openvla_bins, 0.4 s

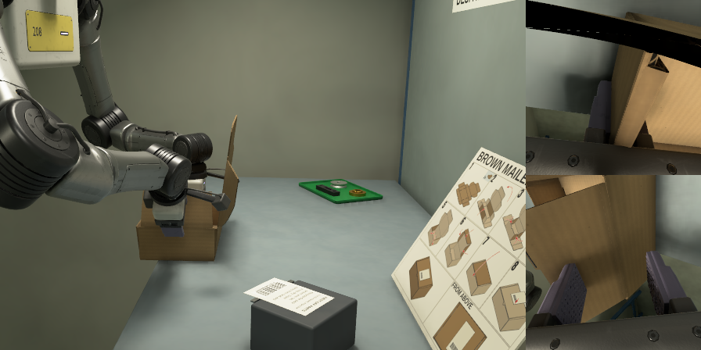R -175 81 1104, -2 52 85, -1 85 -52, 62. L -173 105 1375, -2 97 23, 0 23 -97, 9. Base. Camera 1253, 2 -98 -22

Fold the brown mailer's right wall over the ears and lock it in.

127 139 155 124 127 128 170 128 128 128 128 128 128 13 128 128 128
